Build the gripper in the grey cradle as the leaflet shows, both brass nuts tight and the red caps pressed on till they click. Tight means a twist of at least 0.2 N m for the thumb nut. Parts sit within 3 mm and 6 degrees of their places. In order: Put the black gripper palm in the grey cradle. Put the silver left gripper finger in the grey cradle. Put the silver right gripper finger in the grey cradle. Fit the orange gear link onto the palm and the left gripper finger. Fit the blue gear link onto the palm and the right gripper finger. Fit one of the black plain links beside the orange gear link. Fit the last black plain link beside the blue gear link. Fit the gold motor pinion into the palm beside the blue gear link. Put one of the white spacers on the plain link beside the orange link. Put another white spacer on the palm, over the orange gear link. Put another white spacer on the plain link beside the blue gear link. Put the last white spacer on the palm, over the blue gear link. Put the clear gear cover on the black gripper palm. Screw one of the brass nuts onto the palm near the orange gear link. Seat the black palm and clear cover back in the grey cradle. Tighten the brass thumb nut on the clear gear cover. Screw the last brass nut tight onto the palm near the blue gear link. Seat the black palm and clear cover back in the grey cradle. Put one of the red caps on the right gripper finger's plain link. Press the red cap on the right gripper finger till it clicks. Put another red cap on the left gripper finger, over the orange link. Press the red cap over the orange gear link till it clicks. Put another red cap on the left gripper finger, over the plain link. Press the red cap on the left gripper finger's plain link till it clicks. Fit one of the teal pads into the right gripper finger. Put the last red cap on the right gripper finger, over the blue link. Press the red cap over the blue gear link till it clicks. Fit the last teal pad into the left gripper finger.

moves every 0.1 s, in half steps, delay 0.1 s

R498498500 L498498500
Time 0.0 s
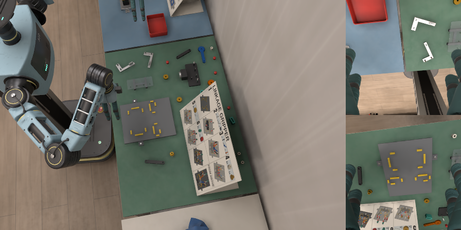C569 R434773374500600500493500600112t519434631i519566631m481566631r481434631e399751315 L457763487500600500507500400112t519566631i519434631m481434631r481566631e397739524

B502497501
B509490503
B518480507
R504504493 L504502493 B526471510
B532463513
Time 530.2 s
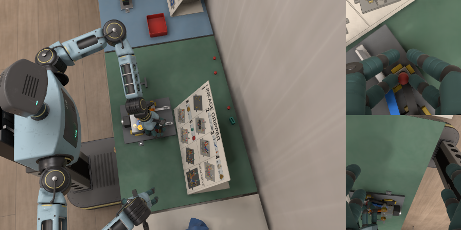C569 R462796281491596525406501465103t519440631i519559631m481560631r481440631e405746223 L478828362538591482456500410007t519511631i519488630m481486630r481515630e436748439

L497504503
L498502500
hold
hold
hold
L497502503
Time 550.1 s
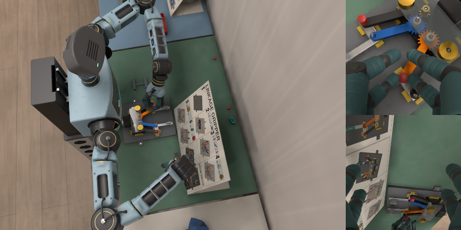C569 R499807317491596525406500466103t519440631i519559631m481560631r481440631e442756259 L468826391474581447410500544006t519511631i519489631m481487632r481513632e463759490

L498508500
L498506500r500482492
Lm500517492
L499502502
hold
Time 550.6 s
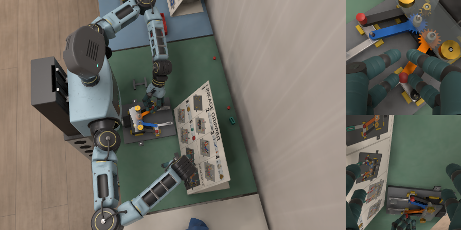C569 R499807317491596525406500466103t519440631i519559631m481560631r481440631e442756259 L468828391474580446410500544006t519511631i519489631m481488632r481513632e463760490

Lr500481491
hold
Lm500518492
Lr500480491
Lm500518491r500480490
L498504500498500500500
L498508500
L499508502m500519491r500480490
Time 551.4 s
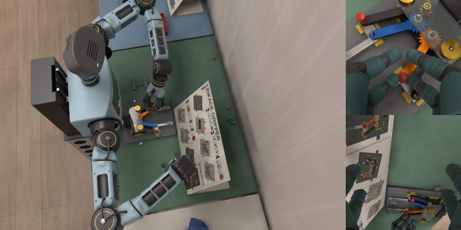C569 R499807317491596525406500466103t519440631i519559631m481560631r481440631e442756259 L468828391474580446410500544006t519511631i519489631m481487631r481512632e463760490

L499508502
Lm500520491r500479490
hold
hold
Lm500520490r500479489
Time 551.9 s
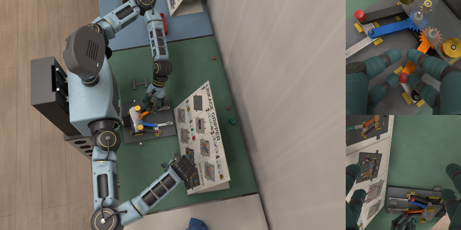C569 R499807317491596525406500466103t519440631i519559631m481560631r481440631e442756259 L468829391473580446410500544006t519511631i519489631m481487631r481512631e463761490

Lm500521490
Lr500478489
hold
Lt500507501i500493500m500515492r500484491
Li500492500m500513492r500486491
Lt500506500m500512492r500488491
Lm500511493r500488492
Lm500510494r500489493
Lm500509495r500490495
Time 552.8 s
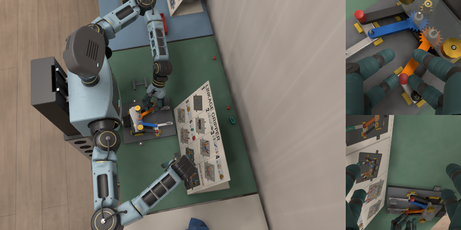C569 R499807317491596525406500466103t519440631i519559631m481560631r481440631e442756259 L468829391473580446410500544020t519518631i519482631m481487629r481513629e463761490

Lm500508496r500491496
Lm500507497r500492497
L498498500m500506497r500493497
L498494500m500505498r500494498
L498490500m500504499r500495499
L498486500m500504499r500496499
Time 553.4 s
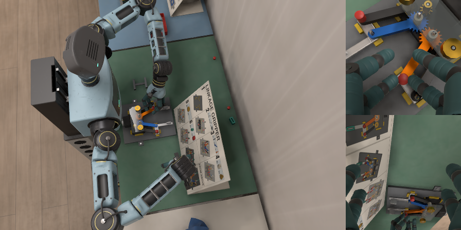C569 R499807317491596525406500466103t519440631i519559631m481560631r481440631e442756259 L468829391473580446410500544021t519518631i519481631m481486629r481513628e463761490

L496486501m500503500r500497500
L496486499m500502500r500498500
Lm500501500r500499500
L498492499m500501500r500499500
L498496500m500500501r500500501
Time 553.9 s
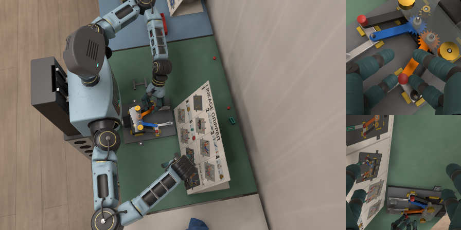C569 R499807317491596525406500466103t519440631i519559631m481560631r481440631e442756259 L468827390474580446410500544021t519518631i519481631m481486630r481514630e463760491

Lm500499501r500501501
Lr500501501
Lm500498500r500502500
Lm500497500r500503500
hold
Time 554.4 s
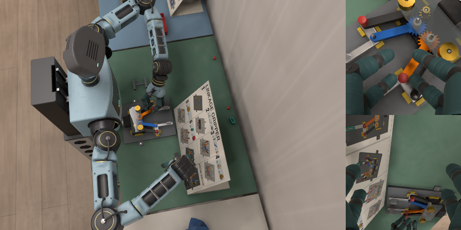C569 R499807317491596525406500466103t519440631i519559631m481560631r481440631e442756259 L468826390473580446410500544021t519518631i519481631m481484631r481515631e463760490

Lt500495500i500505500m500504500r500496500
Lm500504500r500496500
Li500505500
Lt500495500i500505500m500504500r500496500
Lt500495500i500505500m500504500r500496500
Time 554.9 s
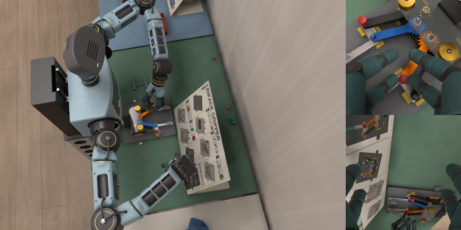C569 R499807317491596525406500466103t519440631i519559631m481560631r481440631e442756259 L468826390473580446410500544011t519514631i519486631m481486631r481514631e463760491

Lt500495500i500505500
Lt500495500i500505500m500504500r500496500
Lt500495500i500505500m500504500r500496500
Li500505500
Lm500504501r500496501
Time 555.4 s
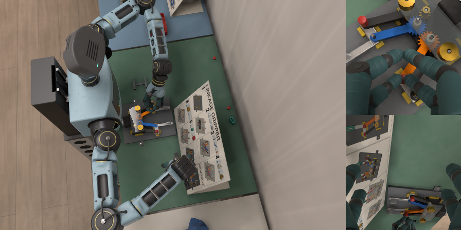C569 R499807317491596525406500466103t519440631i519559631m481560631r481440631e442756259 L468826390473580446410500544000t519507631i519492631m481491631r481509631e463760491

Li500503499m500501500r500500501
L498502500t500492497i500512495m500509496r500491496
L498506500t500484492i500524487m500521488r500479488
L498510500t500477486i500534476m500531479r500469478
L499512502500498498500t500477486i500534476m500530479
L499514502t500481489i500529481m500525484r500475484
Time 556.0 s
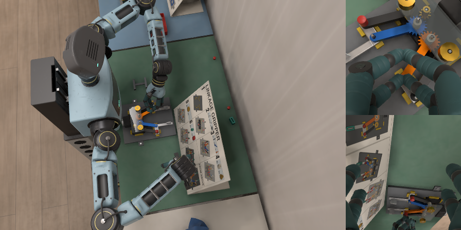C569 R499807317491596525406500466103t519440631i519559631m481560631r481440631e442756259 L468827390474580446410500544000t519504631i519494632m481495630r481505630e463760490

L499516502t500486492i500523486m500519489r500480488
L500516502t500490495i500517491m500513493r500486493
Lt500494498i500511495m500507497r500492497
Li500510495m500506497r500493497
hold
hold
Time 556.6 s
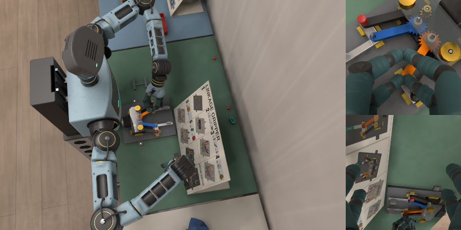C569 R499807317491596525406500466103t519440631i519559631m481560631r481440631e442756259 L468827390475580446410501543000t519505631i519494632m481494630r481506630e463760491

hold
L501504504t500494497m500506498
L504494507498496500500t500499498i500505497m500502499r500497499
L517488520498484500500t500508500i500495499m500493501r500506501
L534484537496468501500t500514500i500488499m500487501r500512501e460484539
L556486560496448501500i500488500r500512501
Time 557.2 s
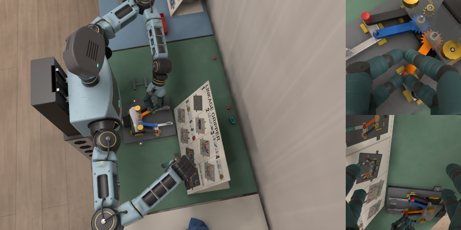C569 R499807317491596525406500466103t519440631i519559631m481560631r481440631e442757259 L470827392477580444408500539001t519509631i519492631m481491630r481509631e462760492

L575492580494430501500m500491501
L596496600494418499500r500504500
L608498612494412499500i500498500m500498500
L615498618496410499500
L618500619496408499500e433494531
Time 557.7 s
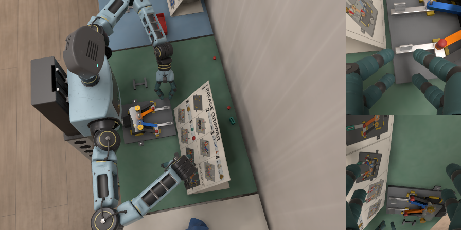C569 R499807317491596525406500466103t519440631i519559631m481560631r481440631e441756259 L488825409506577437400500490022t519519631i519481631m481481631r481519631e447758503

L620500621495408497500
L622498620495408497500
L622498620497408495500
L622496619497408495500
L622498619499406494500
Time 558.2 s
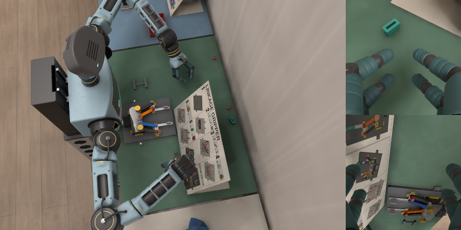C569 R499807317491596525406500466103t519440631i519559631m481560631r481440631e442757259 L510825430540575448421500439022t519519631i519481631m481480631r481520631e436758508

L624496618498406492500
L625496618498406492500
L625496614500406492500e554512478
L614496604500410492500e567510469
L600494591502416491500
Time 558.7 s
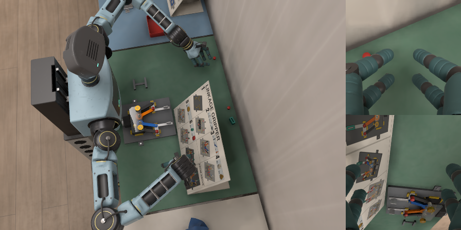C569 R499807317491597525406500466103t519440631i519559631m481560631r481440631e442757259 L535825454565574481472500404022t519519631i519481631m481480631r481520631e441760506

L576494568502432491500
L553496547502448493500
L529496526
hold
hold
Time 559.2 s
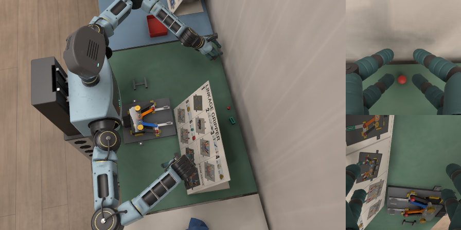C569 R499807317491597525406500466103t519440631i519559631m481560631r481440631e441757259 L551825468570571511515500401022t519519631i519481631m481480631r481520631e451762501

L500498502500496498500
hold
hold
hold
L498508500
L498518500500502500500
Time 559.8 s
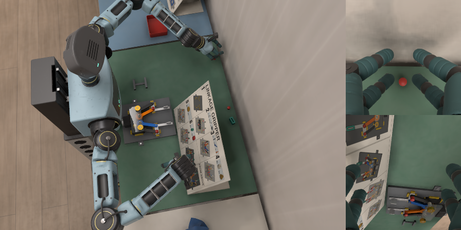C569 R499807317491596525406500466103t519440631i519559631m481560631r481440631e441757259 L551825469570570513518500402022t519519631i519481631m481480631r481520631e451762500

L498532500
L498542500
L498544500
L498540500
L498532500
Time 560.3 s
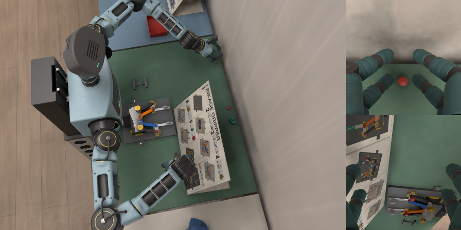C569 R499807317491596525406500466103t519440631i519559631m481560631r481440631e441757259 L551830469570570513518500402022t519519631i519481631m481480631r481520631e452765500

L498526500
L496520501
L498512500
L498506500
hold
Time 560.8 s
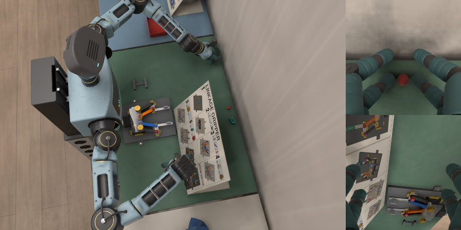C569 R499807317491596525406500466103t519440631i519559631m481560631r481440631e441757259 L551836469570570513518500402022t519519631i519481631m481480631r481520631e453767499

hold
L496504501t500495500i500505500m500505500r500495500
L497504503
L497506503t500495500i500505500m500505500r500495500
Lt500495500i500505500m500505500r500494500
Li500504500m500505500
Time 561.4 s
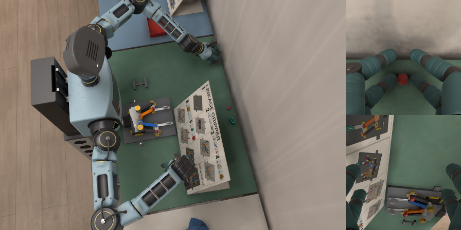C569 R499807317491596525406500466103t519440631i519559631m481560631r481440631e441757259 L551836468570570512518500402015t519515631i519484631m481484631r481517631e453768499

Lt500498499i500503499m500502499r500497499
Lt500499499i500502499m500502499r500496498
Lt499500500i500501500m500502500r500494499
Lt500500501r500495500
Lm500503500r500494500
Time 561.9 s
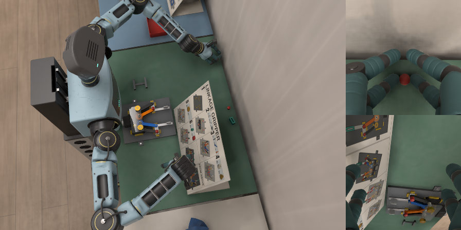C569 R499807317491596525406500466103t519440631i519559631m481560631r481440631e442757259 L551836468570570512517500402006t519511630i519489631m481487631r481517631e453768499

Lm500503500r500492499
L499504504r500491499
L497494505r500490498
L494478501502504501500m500504499r500489498
L479452491502516500500r500490497
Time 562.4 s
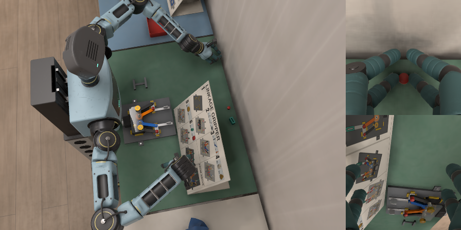C569 R499807317491596525406500466103t519440631i519559631m481560631r481440631e442757259 L551836468570571512518500402006t519511632i519489631m481486632r481514633e453767499

L460430473500534500500m500506498r500490497
L428432448500558500500m500507497e434458543
Re502502500 L401448425500580500500r500491496e420460542
L378470406500594500500m500509497
L365484393498600500500m500509497
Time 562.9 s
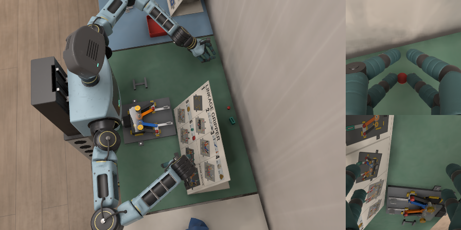C569 R499807317491596525406500466103t519440631i519559631m481560631r481440631e441756259 L540825460570571490485501401006t519511632i519489631m481485632r481512632e443761505

L359492386498604500500m500510496r500491496
L356494381496604501500m500511496
L358496380496604499500m500512495r500491495
L357496378496604499500
L357496378496606499500m500512495
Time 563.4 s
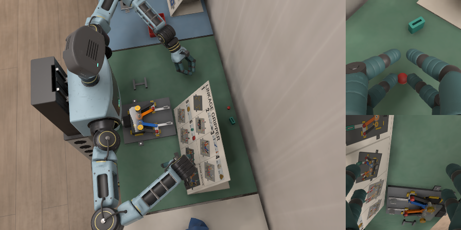C569 R499807317491596525406500466103t519440631i519559631m481560631r481440631e442757259 L512825437547572449426501433006t519511632i519489631m481486632r481512632e430758510

L355496377496606501500m500512495e529504491
L354496375496608501500m500513495r500489496
L355496377499606502500
L365498385499604502500m500513495
L378498398499598502500r500488495e602508453
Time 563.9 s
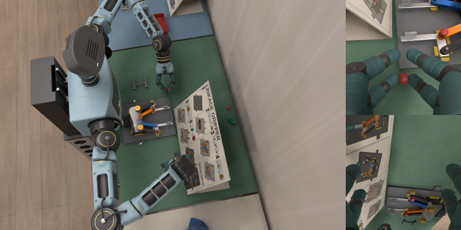C569 R499807317491596525406500466103t519440631i519559631m481560631r481440631e442756259 L486824415507571430400501490006t519511632i519489631m481487632r481513631e436759508

L404502420496582501500m500514495e591510451
L433504444496560501500r500487495
L459506467498536500500m500514494
L478502485498518500500r500486495
Lm500515494
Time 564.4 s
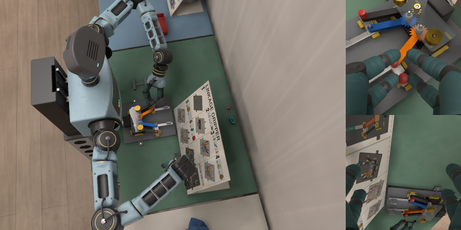C569 R499807317491596525406500466103t519440631i519559631m481560631r481440631e442757259 L467825399471571436409500541006t519511632i519489631m481487632r481513631e452761500

hold
L498500500m500515494r500485494
Lr500484494
Lm500515493
Lr500483493
Lm500516493
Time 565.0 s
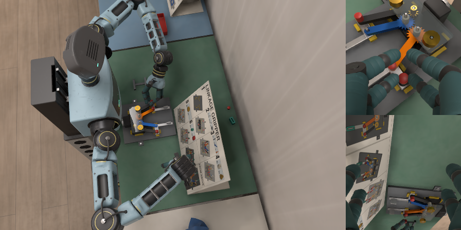C569 R499807317491596525406500466103t519440631i519559631m481560631r481440631e442757259 L467825399470571436410500543006t519511632i519489631m481488632r481513632e453761499

L499502502
L501506504499502502500
L503508503497502503500r500482492
L500508502m500517493
L500508502m500517492
L499508502r500481492
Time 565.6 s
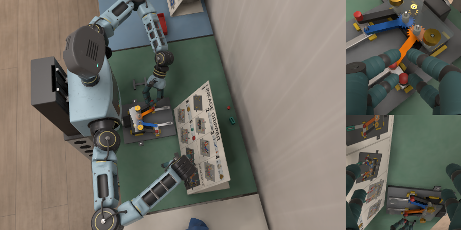C569 R499807317491596525406500466103t519440631i519559631m481560631r481440631e442757259 L467826399468569435410500544006t519511632i519489631m481488632r481513632e453762499

Lr500481491
L498506500m500518492
Lr500480491
hold
Lm500519491r500480490
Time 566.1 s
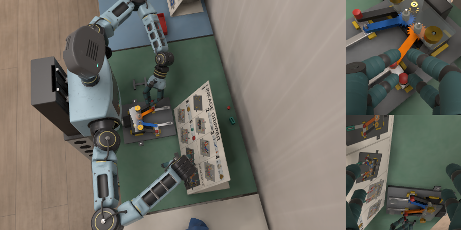C569 R499807317491596525406500466103t519440631i519559631m481560631r481440631e442757259 L467828399468569435410500544006t519511632i519489631m481488632r481513632e453763499

hold
Lr500479490
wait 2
L496502501
L497506503m500520490r500479489
L497508503r500478489
L499508502
